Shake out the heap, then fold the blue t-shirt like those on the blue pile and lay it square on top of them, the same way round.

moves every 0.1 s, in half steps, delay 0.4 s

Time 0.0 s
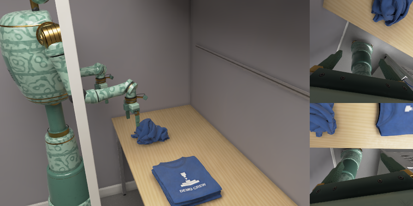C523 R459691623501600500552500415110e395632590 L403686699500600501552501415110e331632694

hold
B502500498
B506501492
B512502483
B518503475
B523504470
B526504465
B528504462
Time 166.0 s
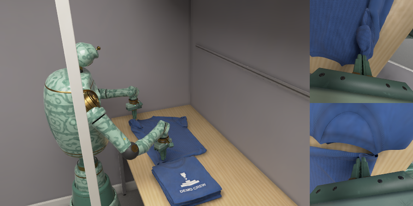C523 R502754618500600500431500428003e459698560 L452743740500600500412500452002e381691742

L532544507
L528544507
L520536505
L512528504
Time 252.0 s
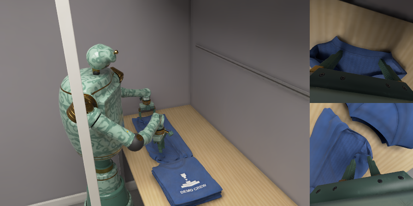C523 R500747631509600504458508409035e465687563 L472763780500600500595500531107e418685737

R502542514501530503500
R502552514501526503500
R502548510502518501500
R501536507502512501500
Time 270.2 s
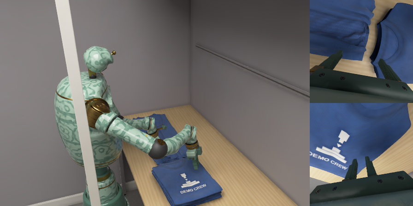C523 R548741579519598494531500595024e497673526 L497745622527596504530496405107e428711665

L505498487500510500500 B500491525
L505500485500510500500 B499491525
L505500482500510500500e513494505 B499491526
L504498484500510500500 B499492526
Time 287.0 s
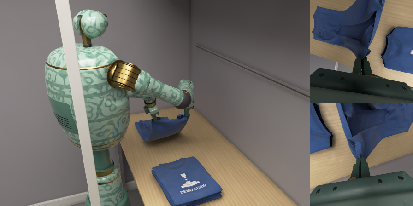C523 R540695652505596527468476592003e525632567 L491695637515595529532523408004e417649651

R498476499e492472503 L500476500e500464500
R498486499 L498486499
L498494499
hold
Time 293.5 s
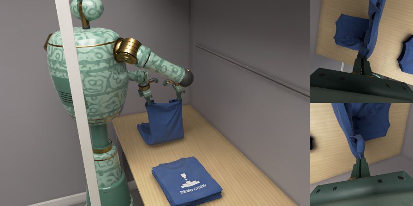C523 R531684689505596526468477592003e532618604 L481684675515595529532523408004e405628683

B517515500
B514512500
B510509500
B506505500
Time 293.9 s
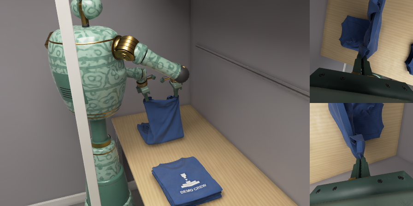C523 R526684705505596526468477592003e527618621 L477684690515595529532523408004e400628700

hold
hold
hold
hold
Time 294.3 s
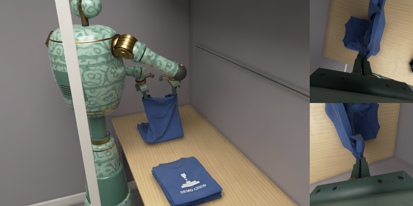C523 R525684712505596526468477592003e526618626 L475684697515595529532523408004e399628705

hold
hold
hold
hold
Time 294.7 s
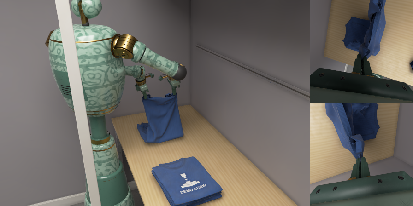C523 R525684712505596527468476592003e526618627 L475684697515594529532523408004e399628706

hold
hold
hold
hold
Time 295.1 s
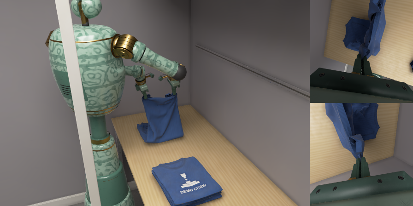C523 R525684712505596526468477592003e526618627 L475684697515595529532523408004e399628705

R498504499 L498504499
R498514499e500514500 L498514499e500516500
R500530500e502530501 L500530500e500532500
R500542500e502540501 L500542500e500542500
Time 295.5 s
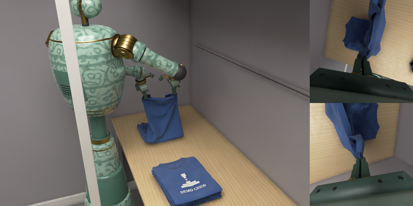C523 R525684712505596526468477592003e526618627 L475684697515595529532523408004e399628705

R500552500e499544502 L500552500e501544498
R500548500e500544500 L500548500e500544500
R498544499e500544500 L498544499e500544500
R498538499e502540501 L498540499e500542500
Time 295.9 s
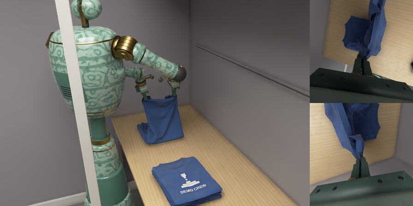C523 R525688712505596526468477592003e526621627 L475687697515594529532523408004e399632705

R498538499e502540501 L498538499e500540500
R500536500e503538499 L500536500e501540503
R501540498e503540499 L500538500e501542503
R501542498e503542499 L500540500e502544501
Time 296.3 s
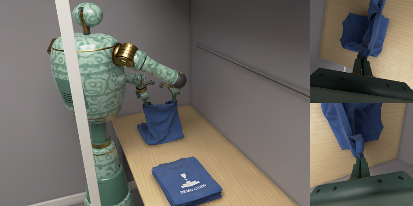C523 R525698712505596526468476592003e526630627 L475698697515595529532523408004e399641705

R498538499e503540499 L500538500e501544503
R498526499e504534500 L498528499e500540504
R500512500e504518500 L498512499e501524503
hold
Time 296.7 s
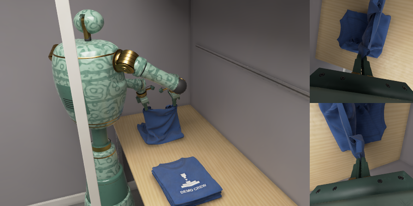C523 R525708712505596526468477592003e526641627 L475708697515595529532523408004e399652706

hold
hold
R498500499
hold
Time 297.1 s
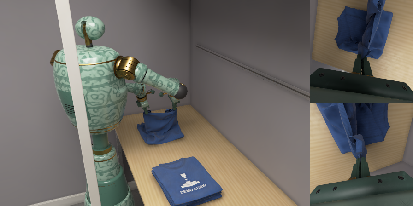C523 R525713712505596526468477592003e527646627 L475713697515595529532523408004e399658706

B503503500
B508508500
B513515501
B518521501
B523525501
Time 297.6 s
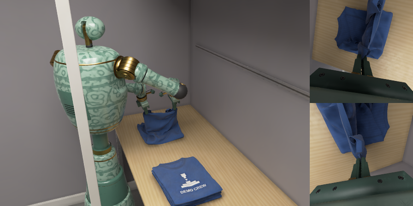C523 R525713712505596527468476592003e527646627 L475712697515594529532523408004e399658707

B525528501
B526529502
B526528502
B523526501
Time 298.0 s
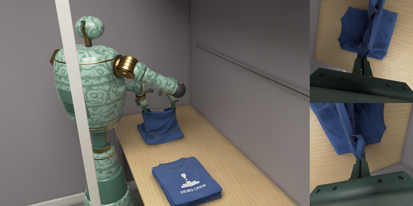C523 R521713721505596527468476592003e523646638 L471712706515594529532523408004e395658717

B520522501
B515517501
B509510500
hold
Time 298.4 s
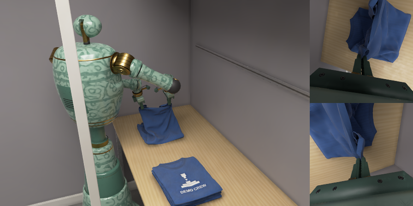C523 R515713737505596526467477592003e517646653 L465713722515595529533523408004e389658732

hold
hold
hold
hold
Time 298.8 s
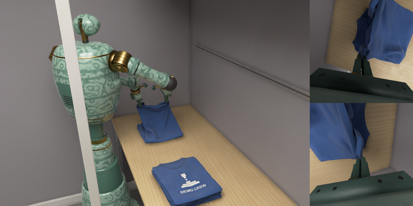C523 R512713745505596526467477592003e515646659 L462713730515595529533523408004e386658738

hold
hold
hold
hold
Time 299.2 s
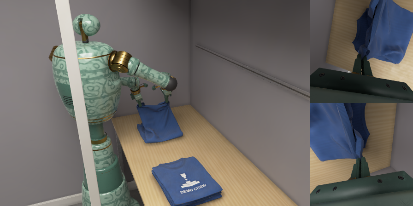C523 R512713744505596527467476592003e515646659 L462712729515594529533523409004e386658738

hold
hold
R500502500 L500502500
R500512500e500512500 L500512500e500512500
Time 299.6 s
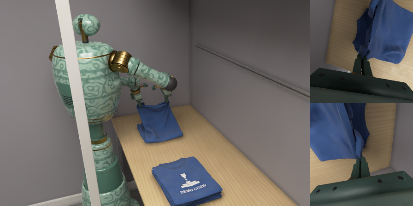C523 R512713744505596527467476592003e515646659 L462712729515594529533523409004e386658738

R498526499e503528499 L498526499e500530500
R498542499e503540499 L498542499e499542502
R500552500e501546503 L500552500e500546500
R500550500e501546503 L500550500e502546501
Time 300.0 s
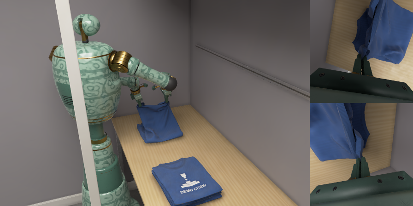C523 R512713744505596527467476592003e515647659 L462713730515594529533523409004e386658738

R498546499e502544501 L501544498e501546503
R498540499e504542500 L498540499e501546503
R500540500e504542500 L498540499e501546503
R500540500e504542500 L500542500e501546503
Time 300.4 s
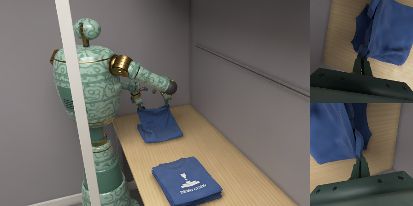C523 R512723744505596526467477592003e515656660 L462723729514595529533523408004e386668738

R500540500e504542500 L500542500e503546504
R500536500e506540501 L500536500e502544505
R500524500e507532499 L499524502e501540507
hold
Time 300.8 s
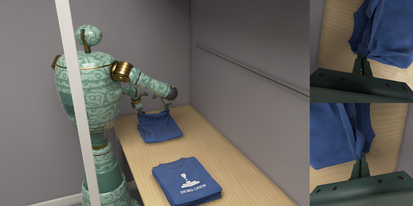C523 R512733744505596526467477592003e516665660 L462732729515595529533523408004e386678738

hold
L499500497
hold
hold
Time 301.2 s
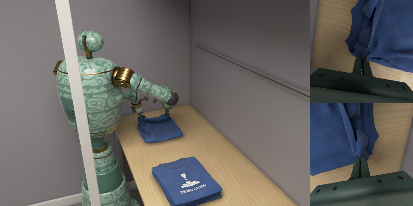C523 R512739744505596527467476592003e517672660 L462739730515594529533523408004e387686740

hold
hold
hold
hold
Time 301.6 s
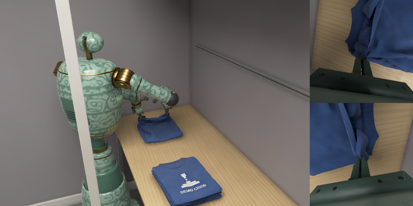C523 R512739744505596527467476592003e517671660 L462739729515594529533523409004e387685739

R498504508496500498500 L496502507496500500500
R495508518493500496500 L494506517491500500500
R494510530488502492500 L491512527485500499500
R494514538484502487500 L490516533480500499500
R494516538482500486500 L490520533478500500500
R494518533481500488500 L492520529478500500500
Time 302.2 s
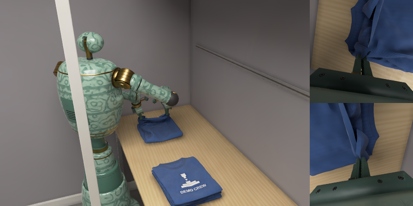C523 R512739745505597526467478592003e516672661 L462739730515595528533522408004e386686740

R494520529481500488500 L492520525478500500500
R495522527482500486500 L491522522478500500500
R496522525482500486500 L492524521477500497500
R495524522480500486500 L493526519477500497500
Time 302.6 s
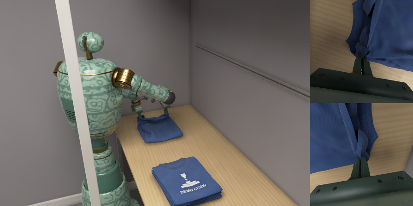C523 R510743753513598513467492594003e510675677 L460743737515598513533508406004e381686746

R497524519480500486500 L494526517477500497500
R499524515482498486500 L495526513479500498500
R501520512487498491500 L495522509483500498500
R499514506490500493500 L497514505487500500500
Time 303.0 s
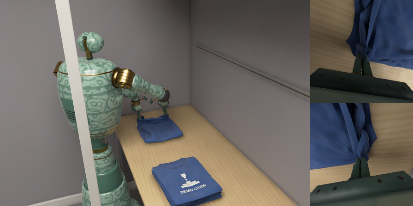C523 R510748759522598499467508594003e500676692 L458748742515599497533492406004e378686747

R499506502496500496500 L499506502
L500502500498500499500
hold
hold
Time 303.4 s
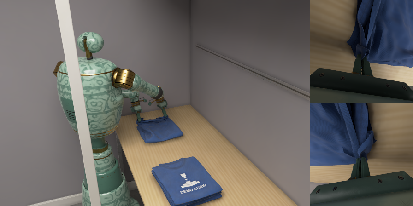C523 R510754762529595487467522592003e490675702 L457753745516597482532478408004e378687747

hold
R500500500
R500500500498500499500
hold
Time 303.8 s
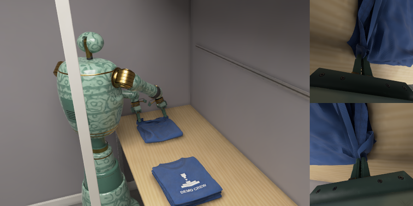C523 R509754762530594486468524592003e489675702 L457754745517597481533476409004e378687747

hold
hold
hold
R500504500499500497500 L497502501496500500500
R500510504498498495500 L496508503492500498500
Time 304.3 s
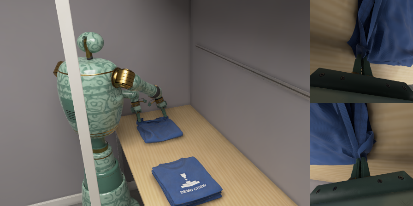C523 R509754762531594486468525591003e488675703 L457754745517597481533476409004e378687747

R498518508496498491500 L495514506490500497500
R497520510495498488500 L492516507488500496500
R498516508496498489500 L492514507489500495500
R500510504497498492500 L496512504491500495500
R501506503
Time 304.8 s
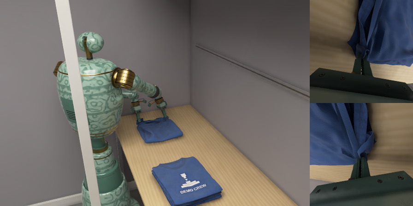C523 R509756763533593485468526591003e484675706 L457755745517596477532473409004e378687747

hold
hold
L498500499
hold
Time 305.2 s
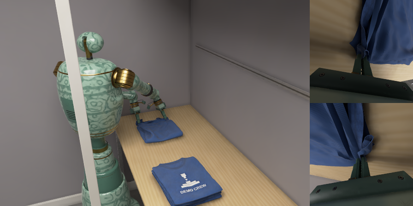C523 R509759764539590482469531590003e473674713 L456758747520593470531465412004e377687747

R499500497500500500519 L498500499500500500518
hold
hold
L500498500
hold
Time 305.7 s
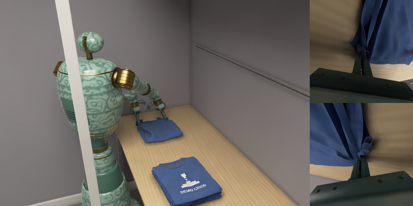C523 R509759764539590482469531590003e473674713 L456758747520593470531465412007e377688747

hold
hold
hold
hold
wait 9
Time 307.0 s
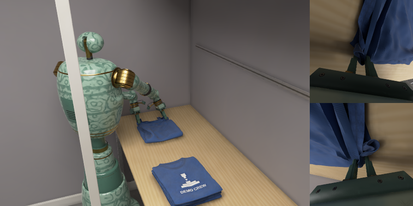C523 R509759764539590482469531590022e473674712 L456758747520593470531465412022e377688747

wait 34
R496492503502500501500 L498490504502500501500
R495480506504500502500 L496480507504500502500
R494468508505500503500 L495468511508500502500
R492460507507500504500 L494462512511500501500
R489458504511500505500 L497460510513500502500
R491460500512500508500 L500462504515500501500
R495464493511500510500 L503466499517500502500
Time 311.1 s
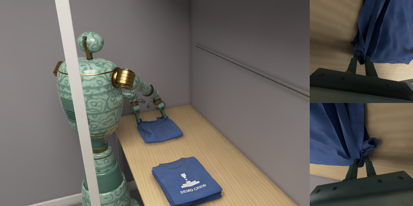C523 R508756765538591485468529590022e480675709 L455754748519594473532468411022e375687749

R497468487512500511500 L503470495518500500500
R499472484512502511500 L506472488518500500500
R501474480511502510500 L508476484518498500500
R502480479509500509500 L509482482515498501500
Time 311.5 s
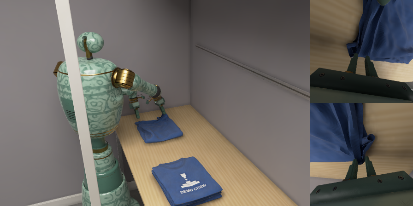C523 R507748766534593491467521592022e489675703 L455747750519597482532477408022e373686751

R502488483505500507500 L507488486511500501500
R500494491
R499498497 L499498497502500501500
R498498499500500500500
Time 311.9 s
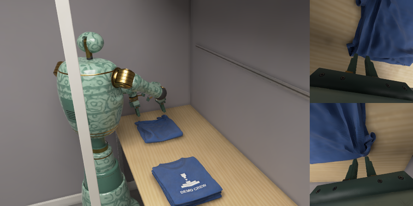C523 R507742762528596500466510594022e499675693 L456742747519598496533490406022e374685752

hold
hold
R501504503500500500540 L500504504498500499540
R500508509500500500540 L501510512497500501540
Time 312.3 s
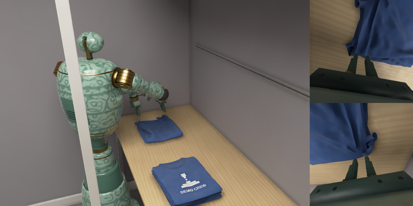C523 R507741761526597501466508594022e503675690 L457741746518598499533493406022e375685752

R498512513498500499532 L501516521496500503539
R499516515 L502520523496500504500
R501522516498500499500 L500524522496500504500
R499524515497500501500 L499528520496500504500
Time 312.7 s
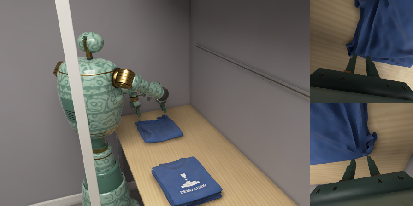C523 R507741761525597501466508594062e502675690 L457742747518598498533493406058e375685752

R499526511498500499500 L500530518496502503500
R500530509498500499500 L500530513496502503500
R502534505496500498500 L500532509496500503500
R502534505 L500532504496500503500
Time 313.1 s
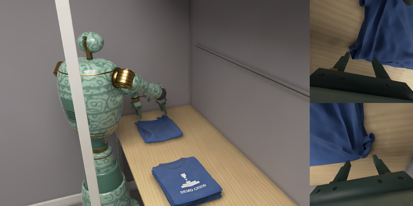C523 R507746765525597499466510594066e497675695 L457747752514599495533490406066e378684751

R501534503498500499500 L498530504496500503500
R502534501498500499500 L499530502496500503500
R502530496498500499500 L502528496496500503500
R504526493497500501500 L504526488496500504500
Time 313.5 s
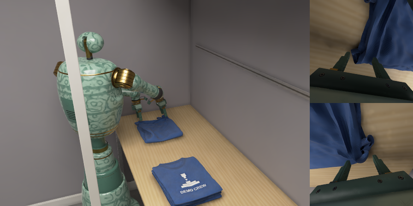C523 R507753766526596497467512594066e491677700 L457754754512599491533488406066e381684748

R505516485498502504500 L507516477
R507506477500502504500 L512506468
R509502473499500506500 L514502464
R509500473496500507500 L514500464
